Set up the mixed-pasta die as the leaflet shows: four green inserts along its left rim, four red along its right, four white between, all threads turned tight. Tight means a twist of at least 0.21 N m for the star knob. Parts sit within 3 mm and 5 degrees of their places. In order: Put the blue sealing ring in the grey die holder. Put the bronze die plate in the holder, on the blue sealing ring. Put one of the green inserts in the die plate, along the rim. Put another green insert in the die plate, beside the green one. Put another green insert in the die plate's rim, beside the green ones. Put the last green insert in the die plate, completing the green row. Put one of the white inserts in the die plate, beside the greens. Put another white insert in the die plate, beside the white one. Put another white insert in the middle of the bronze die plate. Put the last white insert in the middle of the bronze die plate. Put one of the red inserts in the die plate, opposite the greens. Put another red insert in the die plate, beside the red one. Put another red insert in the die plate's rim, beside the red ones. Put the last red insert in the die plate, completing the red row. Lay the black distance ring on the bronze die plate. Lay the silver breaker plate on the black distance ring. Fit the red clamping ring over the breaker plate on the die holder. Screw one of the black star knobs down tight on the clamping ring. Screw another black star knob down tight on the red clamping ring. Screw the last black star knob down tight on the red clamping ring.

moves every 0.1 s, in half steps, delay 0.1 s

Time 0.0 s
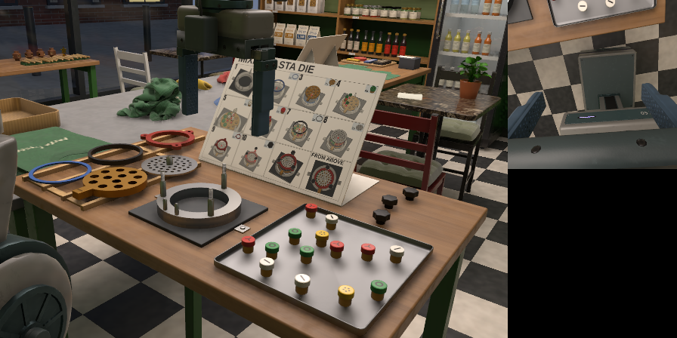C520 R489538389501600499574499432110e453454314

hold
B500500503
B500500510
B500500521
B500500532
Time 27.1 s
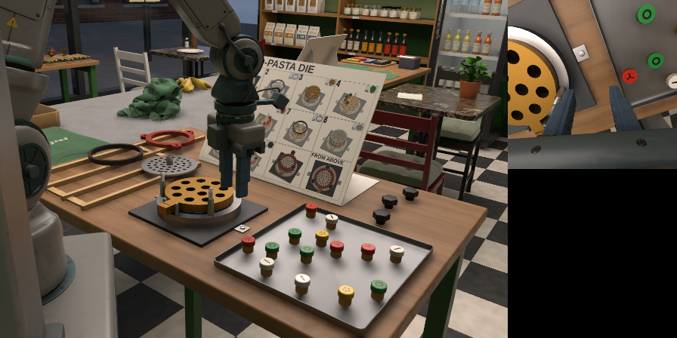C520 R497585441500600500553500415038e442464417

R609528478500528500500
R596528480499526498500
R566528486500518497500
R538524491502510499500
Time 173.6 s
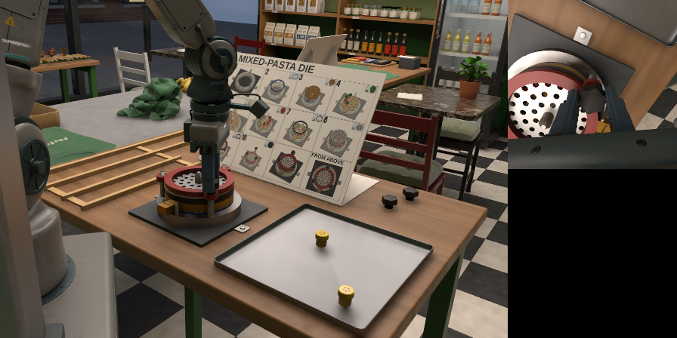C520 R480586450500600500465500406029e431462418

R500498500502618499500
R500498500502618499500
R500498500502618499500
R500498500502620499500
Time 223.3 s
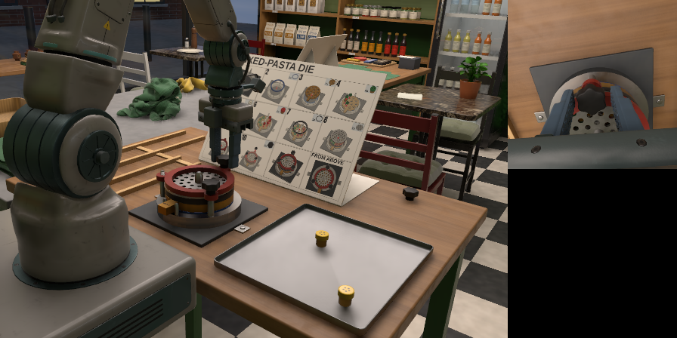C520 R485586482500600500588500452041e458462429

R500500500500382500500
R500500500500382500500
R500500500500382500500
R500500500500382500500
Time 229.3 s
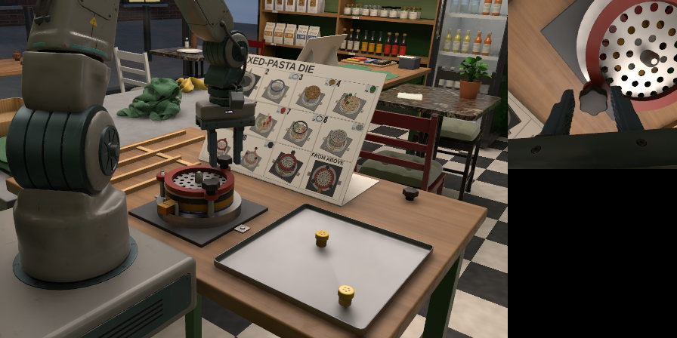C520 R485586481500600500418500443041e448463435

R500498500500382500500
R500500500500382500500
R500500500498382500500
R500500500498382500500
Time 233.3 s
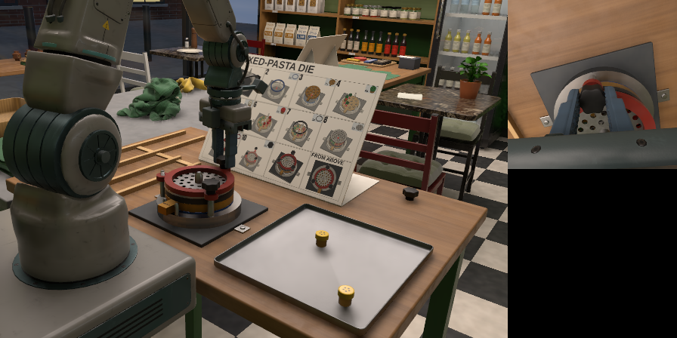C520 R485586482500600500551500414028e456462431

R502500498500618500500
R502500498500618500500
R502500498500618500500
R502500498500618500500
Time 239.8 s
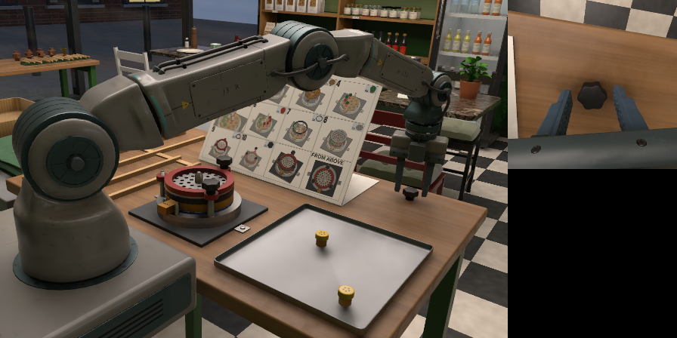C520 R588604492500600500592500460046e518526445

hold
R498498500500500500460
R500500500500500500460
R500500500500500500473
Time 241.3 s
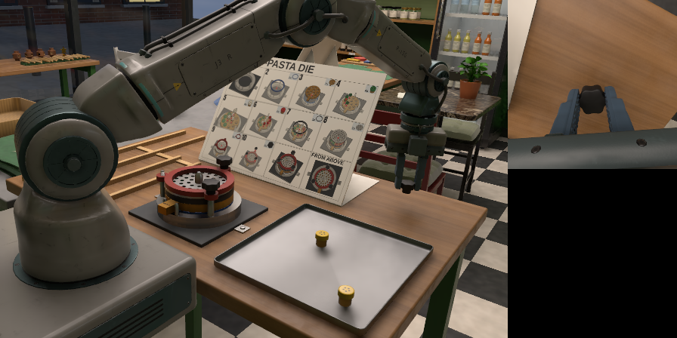C520 R578594478501600500600499500028e512499432

R392466434500412500500
R378468458498410502500
R370470482498412502500
R368470496498416502500
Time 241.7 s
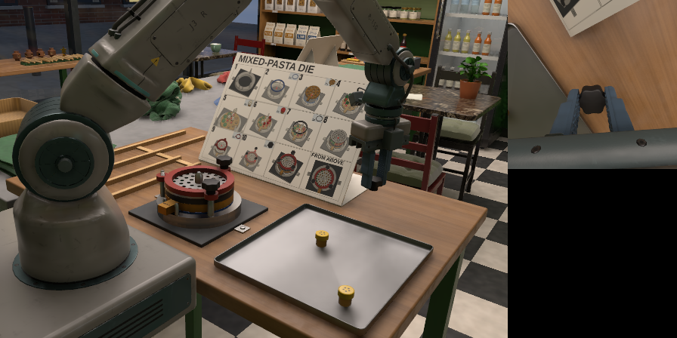C520 R553587468501600500579499562028e499479419

R368470502500416500500
R368472504500416500500
R366472504500418502500
R366472506500418502500
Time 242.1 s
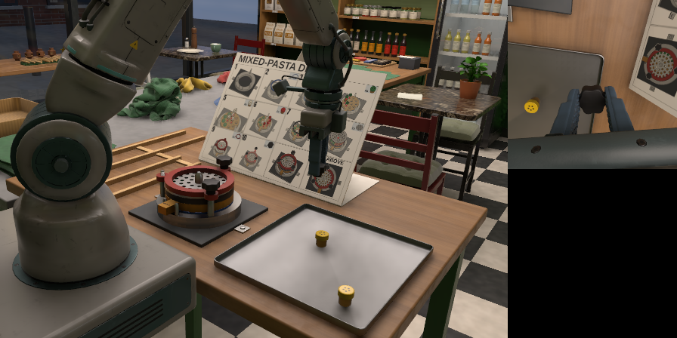C520 R524581468501600500527499596028e483467413

R366474506500418502500
R366478506500418502500
R366484506500416502500
R364490506500416502500
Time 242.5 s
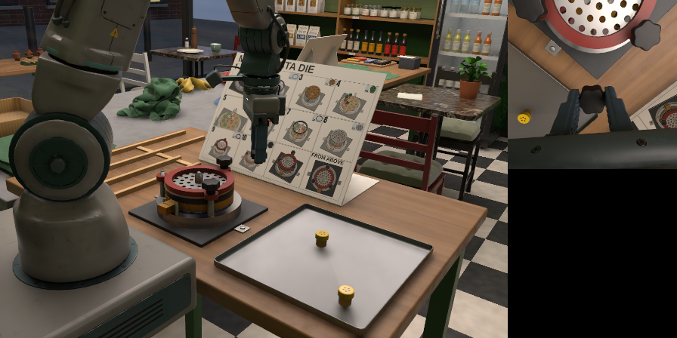C520 R495577468501600500465500594028e467459409

R364492506500416502500
R364492506500416502500
R374494506500422502500
R388496506500432502500
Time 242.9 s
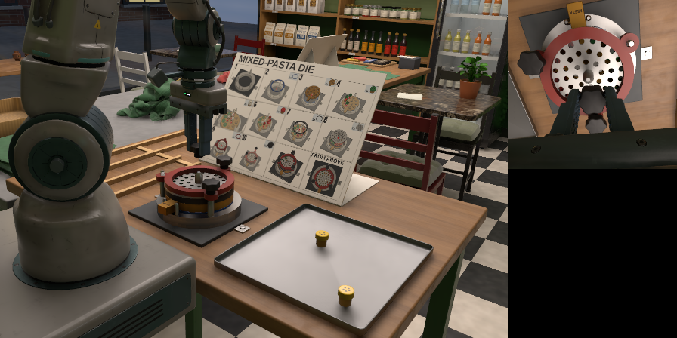C520 R467576469501600500417501556028e452456407

R418502504500450502500
R448506504500470502500
R476506504500486502500
hold
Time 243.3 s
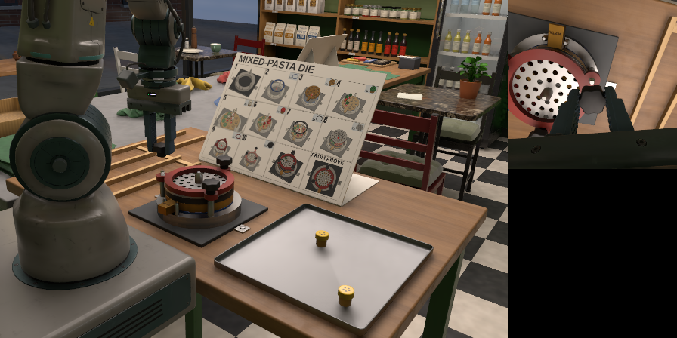C520 R455577469501600499405501533028e449455408

hold
hold
hold
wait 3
R506514500
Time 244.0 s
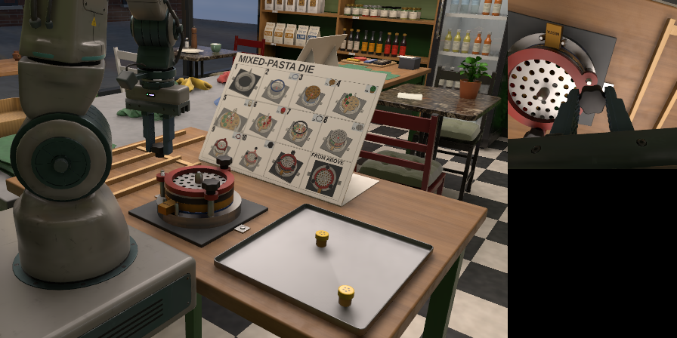C520 R455577469500600500405501533028e449455408

R510528498
R508530498
R502526498
R498522498
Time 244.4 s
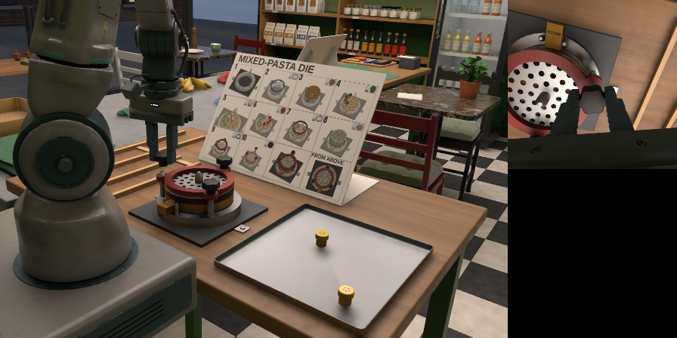C520 R456582469500600500405500533028e458457412

R500518500
hold
hold
hold
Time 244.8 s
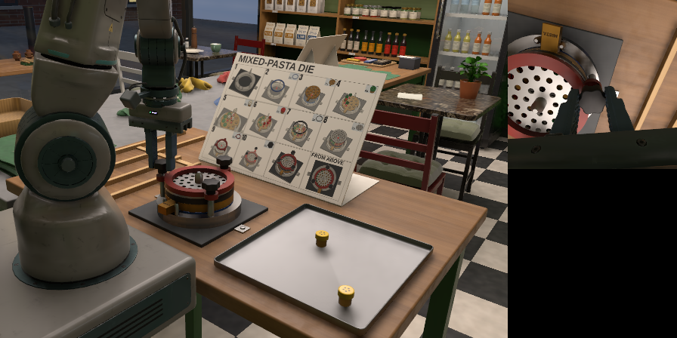C520 R456585469500600500405500533028e460458414

R502500500500550500500
R502500500500600500500
R502502500500618500500
R502502500500620500500
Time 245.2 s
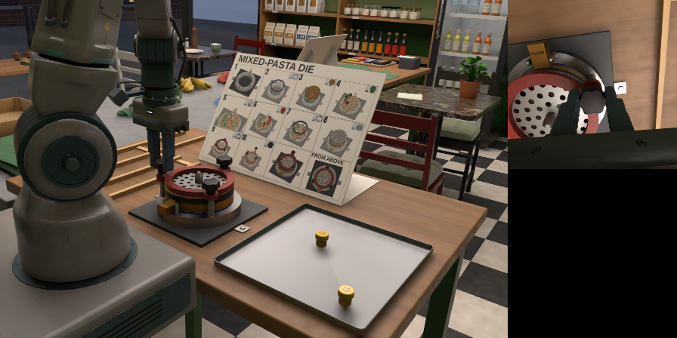C520 R455585469500600500439500579028e456457414

R504502500498620502500
R504502498498620502500
R504502498498620500500
R504502498498622500500
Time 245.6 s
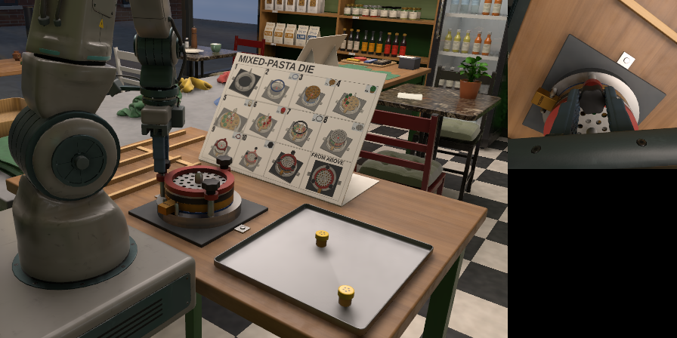C520 R455585469500600500523500597028e452457415

R504502498498622500500
R504502498498620502500
R504502496498620502500
R504502496498620502500
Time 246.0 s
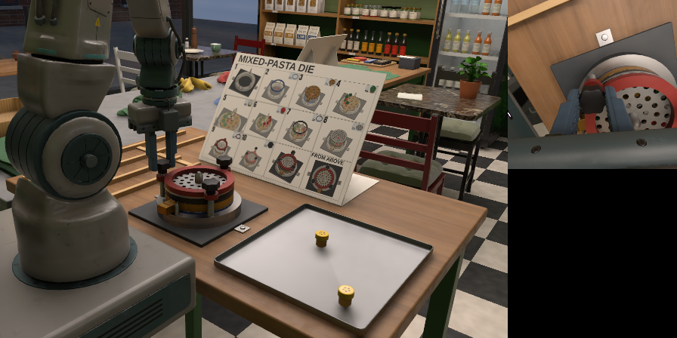C520 R455585469500600501591499542028e450457416

R504502496498620502500
R502502496498622502500
R502502496498622502500
R502502496498620502500
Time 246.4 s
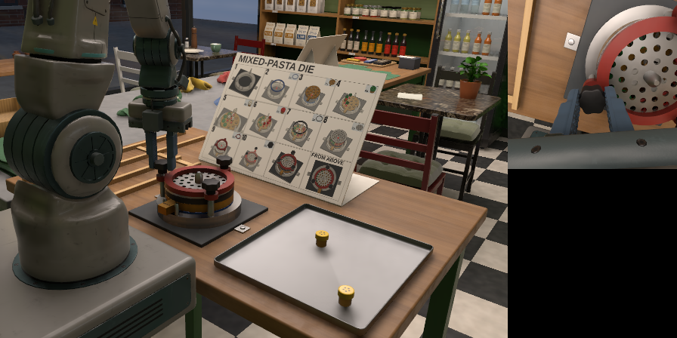C520 R456585469501600501589499455028e448457416

R502502496498620502500
R502502496498620502500
R502502496500620502500
R502500498500620502500
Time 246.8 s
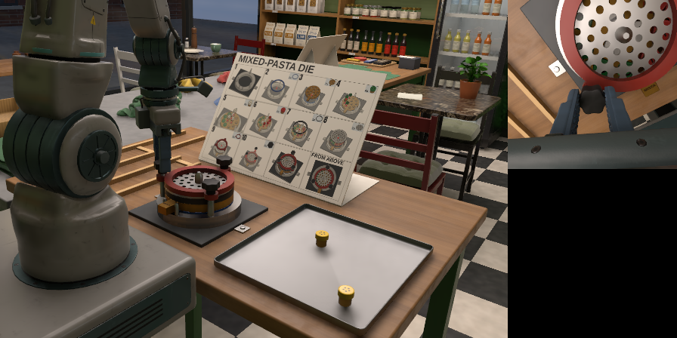C520 R456585469501600500521500402028e447457417

R502500498500622502500
R502498498500622502500
R502496498500620502500
R502494498502616502500
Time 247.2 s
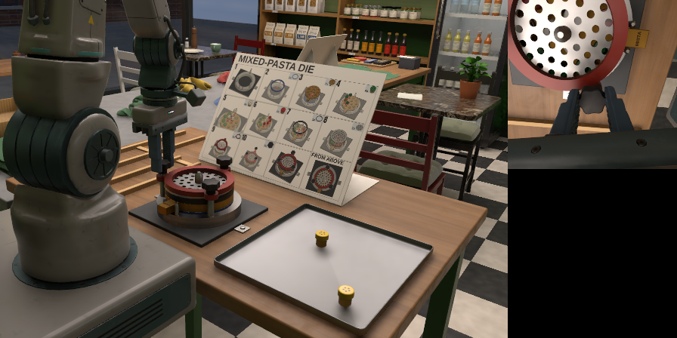C520 R456585469501600499437500422028e445457417

R502494498502602502500
R502494500500580502500
R502494500500546500500
hold
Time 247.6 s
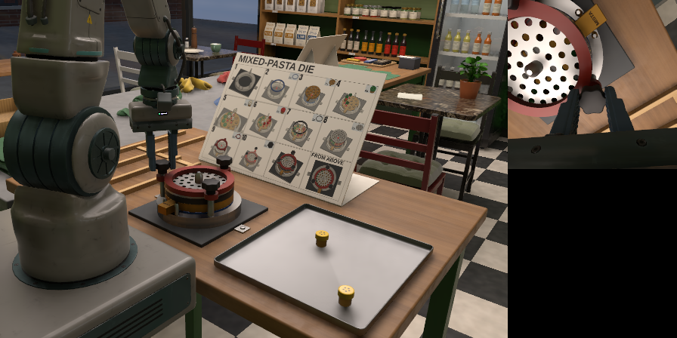C520 R456585469500600500405500470028e444457417

hold
hold
R504494500500500500513
hold
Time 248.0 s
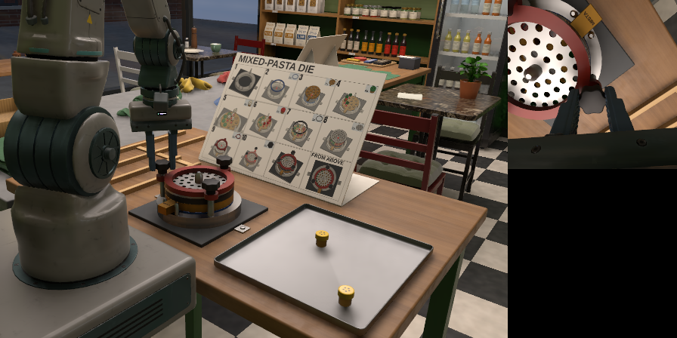C520 R456584469500600500404500471041e444457417

hold
hold
R498502500500474500500
R498506500500426500500
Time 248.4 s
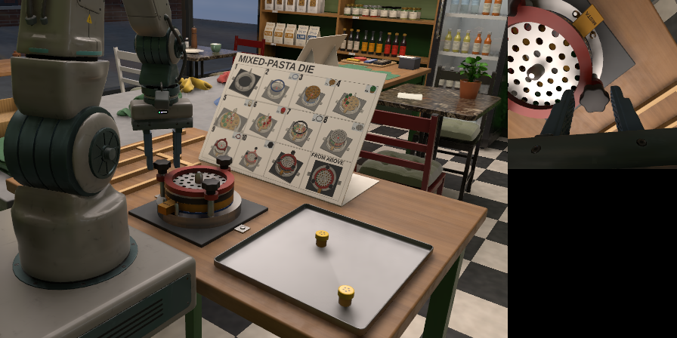C520 R456584469500600500407500464041e444457416

R500506500500394500500
R500502500500384500500
R500500498500382500500
R500500498500380500500
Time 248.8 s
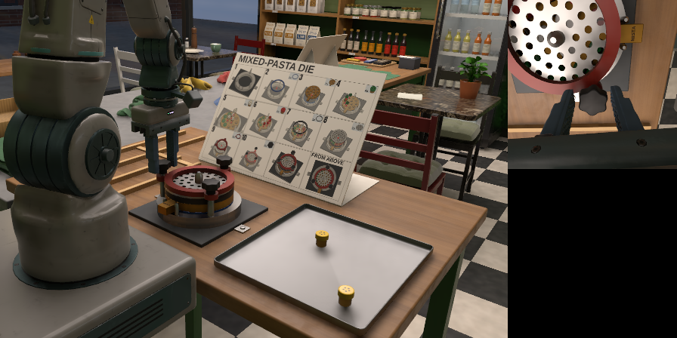C520 R456585469500600500465500406041e446457417

R500500500500380500500
R500500502500382500500
R500500500500382502500
R500500500500382502500e514500496
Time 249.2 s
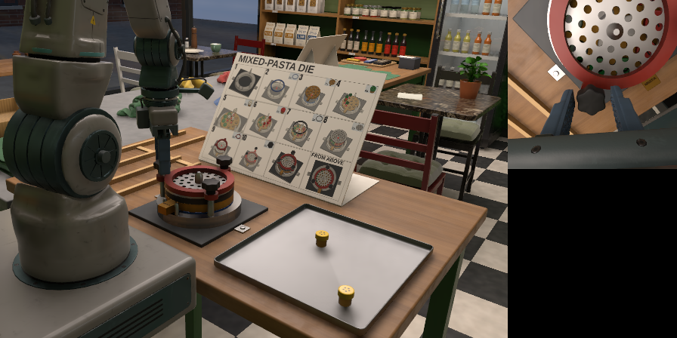C520 R456585469500600500551500414041e447457417

R500500500502382500500
R500500500502382500500
R498500500500382500500
R500500500500382500500
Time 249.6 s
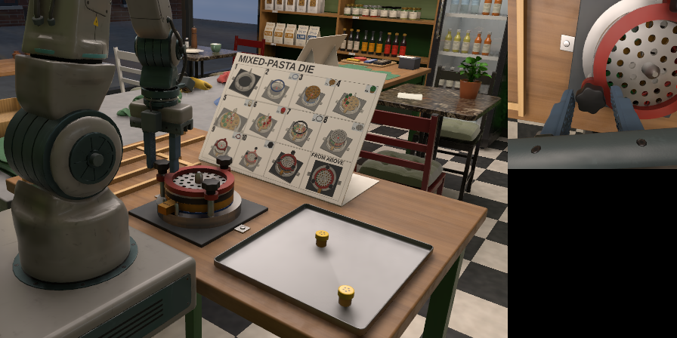C520 R456585469500600500599500485041e449457416

R502498500502382500500
R500498500502382500500
R500500500500382498500
R500500500500382498500
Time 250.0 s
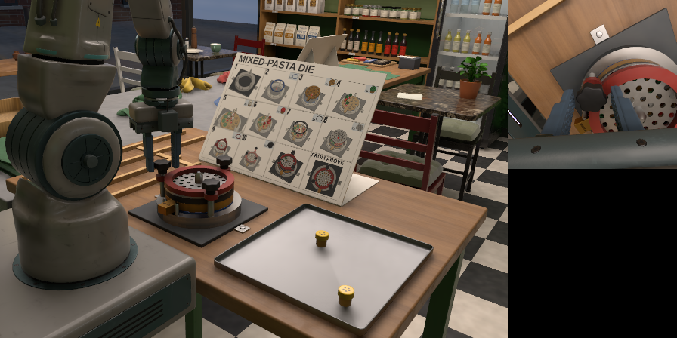C520 R456585469500600500574500568041e451457416

R500500500502380500500
R500500498502382500500
R500500500502382500500
R500500500500382500500
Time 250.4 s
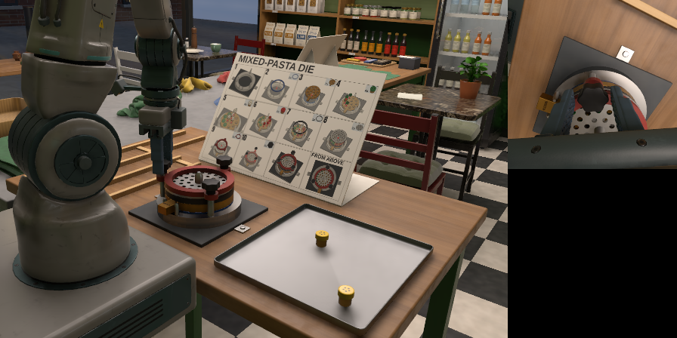C520 R456585469500600500493500600041e453457415

R500500500500394500500
R500500500502414500500
R500498500502440500500
R500498500500462500500
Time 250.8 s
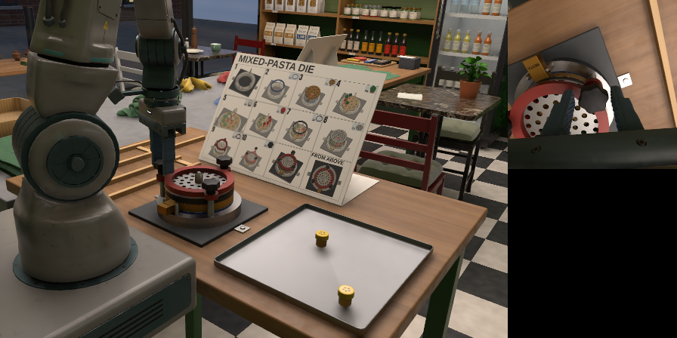C520 R456585469500600500434500575041e456458414

R500500500500478500460
hold
hold
hold
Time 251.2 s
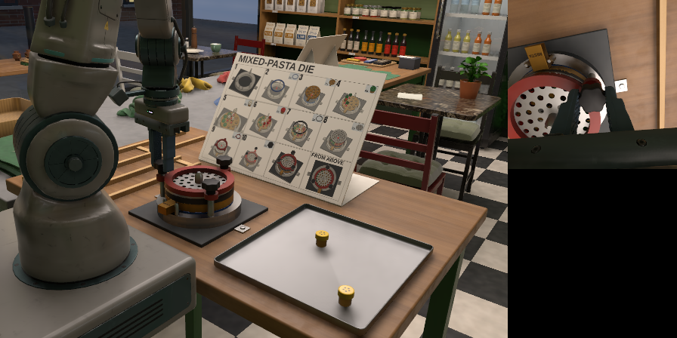C520 R456585469500600500427500568028e456458414

R502500498500528500500
R502500498498576500500
R502500498498608500500
R500500498498618500500
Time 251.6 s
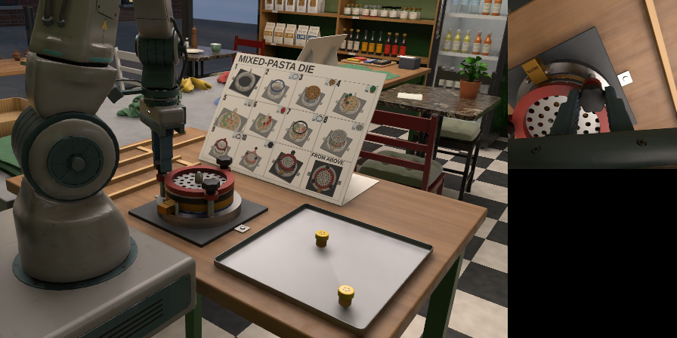C520 R456585469500600500466500594028e454457415

R500502498498620500500
R500502498498620500500
R502502498498620502500
R502502498498620502500
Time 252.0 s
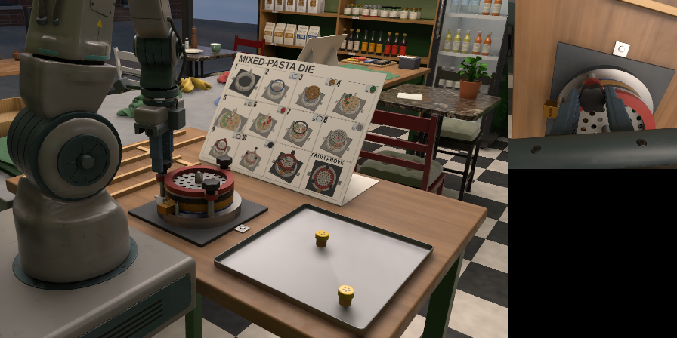C520 R456585469501600501552499585028e451457415

R502502498498620502500
R502502498498620502500
R502502498498620502500
R502502500498618502500
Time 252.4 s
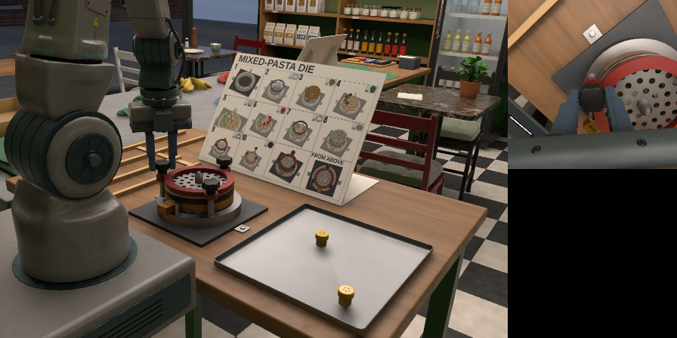C520 R456585469501600501599499512028e449457416

R502502500498618502500
R502502500498620502500
R502502500500620502500
R504502498500620502500
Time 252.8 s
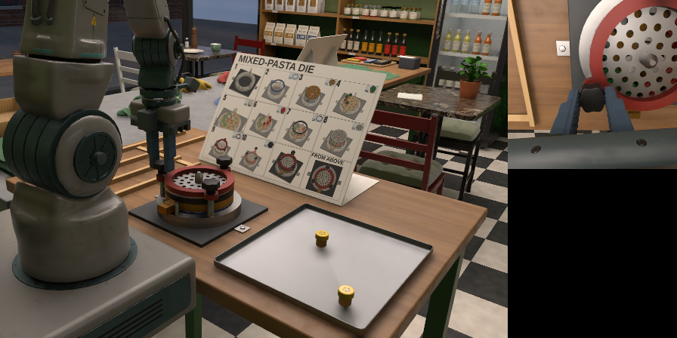C520 R455585469501600500571499430028e447457416

R504502498500620502500
R504502498500620502500
R504502498500620502500
R504502498500620502500
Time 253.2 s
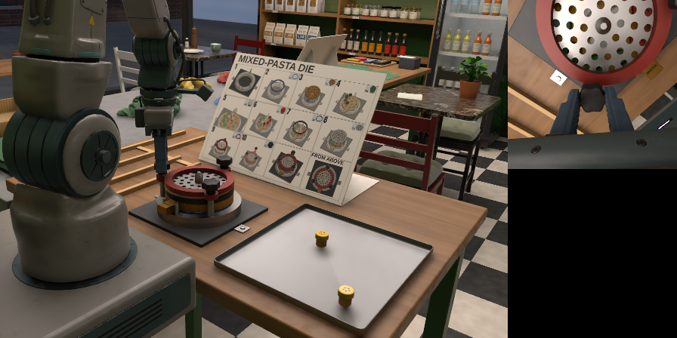C520 R455585469500600500490500401028e446457417

R504502498500618500500
R504502498500618500500
R504502498500612500500
R504502496500596500500
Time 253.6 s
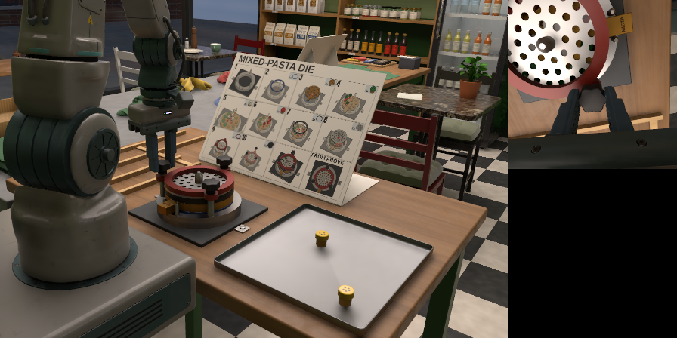C520 R455585469500600500417500444028e445457417

R504502496500566500500
R504502496500532500500
hold
hold
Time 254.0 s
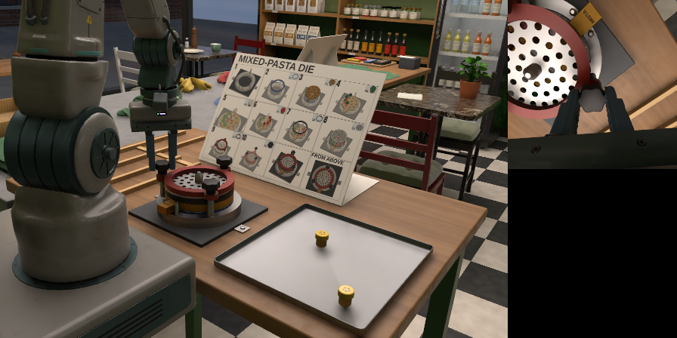C520 R455585469500600500404500472028e444457417

R504502496500498500513
hold
hold
hold
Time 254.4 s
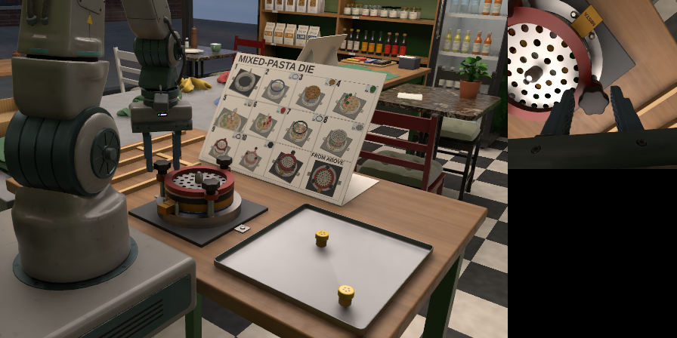C520 R456585469500600500404500471041e444457417

R500500502500492500500
R500500500500450500500
R500500500500406500500
R500500500500386500500
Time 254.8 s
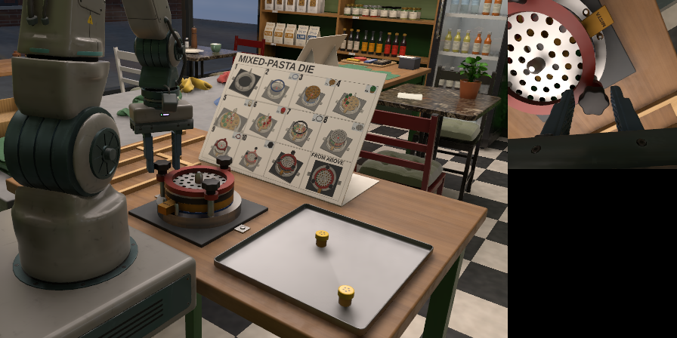C520 R456585469500600500421500439041e445457417

R500500500500382500500e514500498
R500500500500382500500
R500500500500382500500
R498500500500380500500
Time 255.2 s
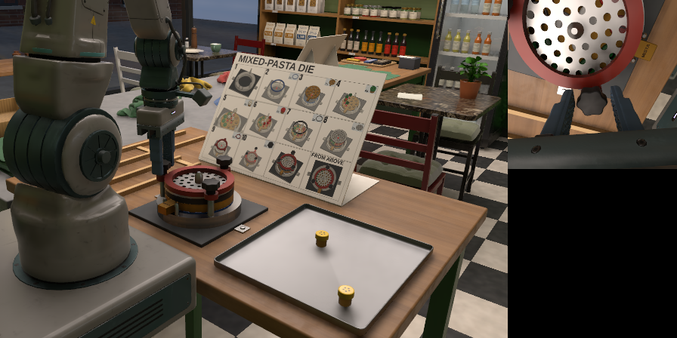C520 R456585469501600500497500400041e447457417

R500500500500380500500
R500500500500382500500
R500500500500382500500
R500498500500382500500
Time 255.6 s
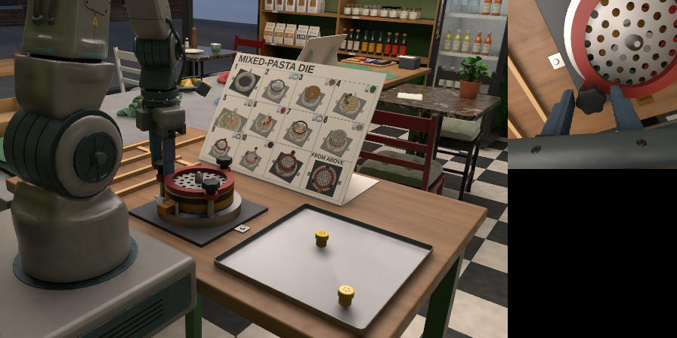C520 R456585469501600500576500435041e448457417

R500498500500382500500
R500500500500382500500
R500500500500382500500
R500500500500382500500
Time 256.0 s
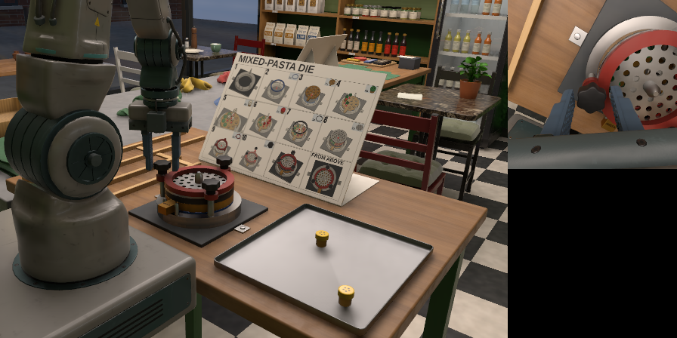C520 R456585469500600500598500519041e450457416

R500500500502382500500
R500500500502382500500
R500500498500382500500
R500500500500382500500
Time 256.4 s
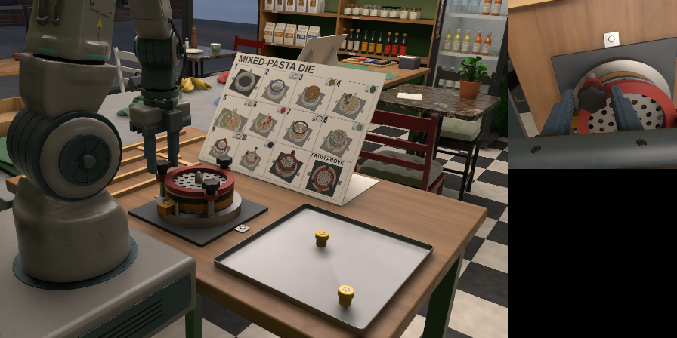C520 R456585469500600500548500588041e452457416

R502500500502380500500
R500500500502380500500
R500500500502386500500
R500498500500404500500
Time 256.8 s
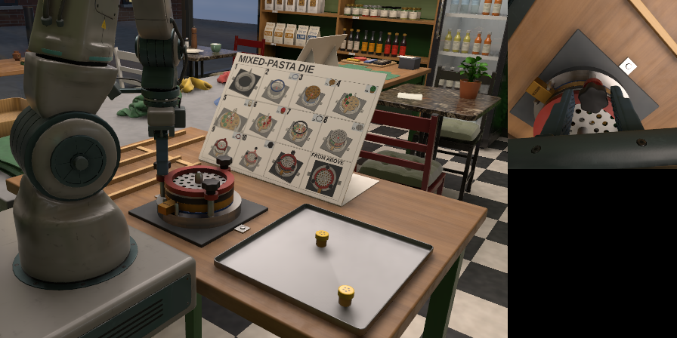C520 R456585469500600500462500592041e455458415

R500498500500428498500
R500500500502452500500
R500500500500470500460
R500500498500486500500
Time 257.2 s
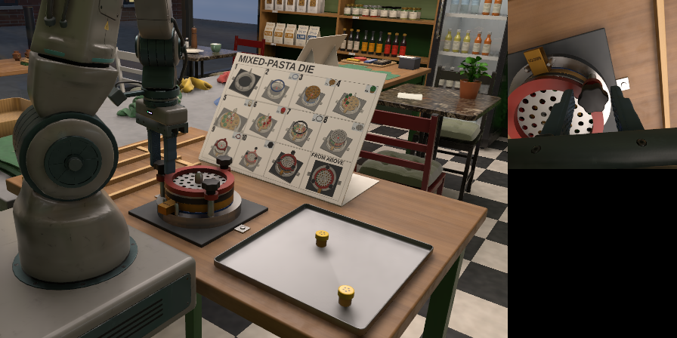C520 R456585469500600500428500570031e457458415

hold
hold
R502500498500508500500
R502500498500550500500
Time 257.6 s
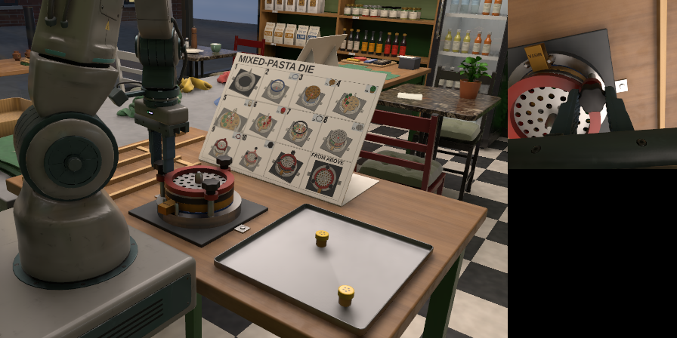C520 R456585469500600500428500570028e457458414

R502500498498596500500
R502502498498616500500
R502502498498620500500
R502502498498622502500
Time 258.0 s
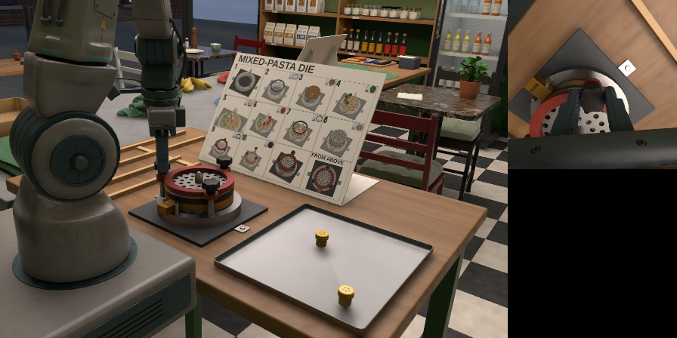C520 R456585469500600500498500600028e453457415

R502502498498622502500
R502502498498620502500
R502502498498620502500
R502502498498620502500
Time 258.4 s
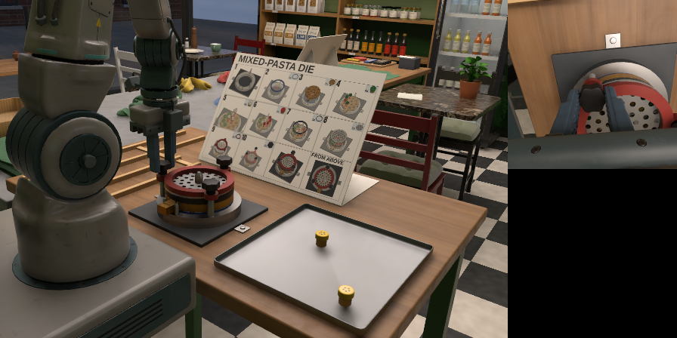C520 R456585469501600501577499563028e450457416

R502502498498620502500
R502502498498622502500
R502502498498622502500
R502502498498620502500
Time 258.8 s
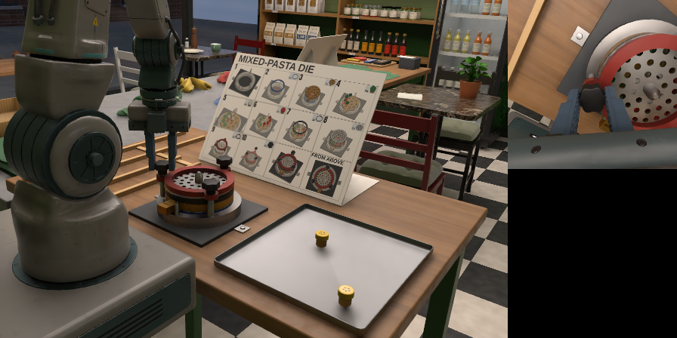C520 R456585469501600500598499479028e448457416

R502502498498620502500
R504502498500620502500
R504502498500620502500
R504502498500620502500
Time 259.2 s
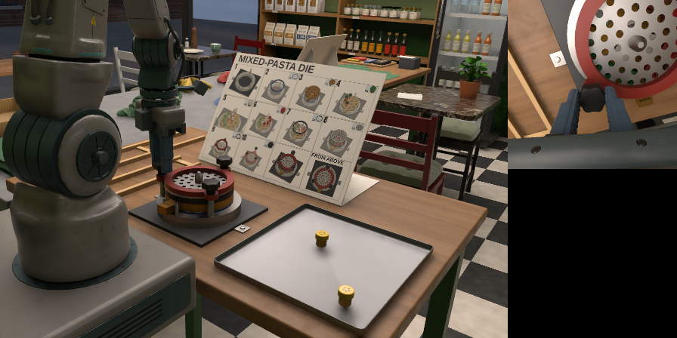C520 R455585469501600500545500411028e447457417

R504502498500622502500
R504502498500622502500
R504502498500620502500
R504502498500620502500
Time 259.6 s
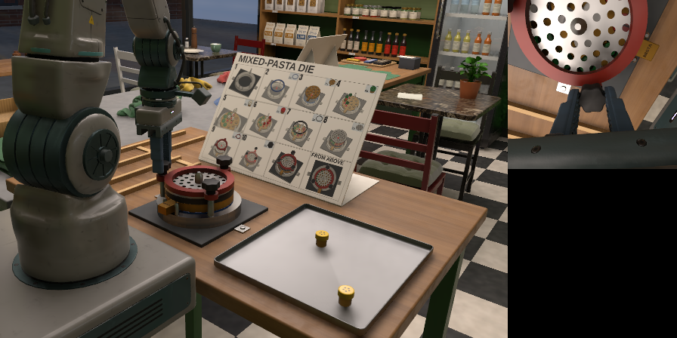C520 R455585469500600500458500409028e445457417

R504502498500618500500
R504502498500604500500
R504502496500584500500
R504502496500550500500
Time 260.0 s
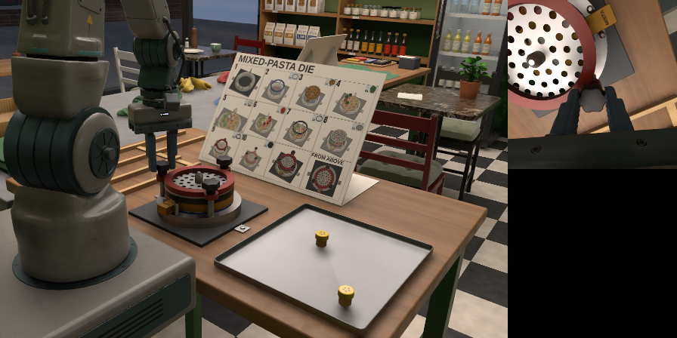C520 R455585469500600500407500463028e444457417

hold
R504502496500504500500
hold
R504502496500502500513
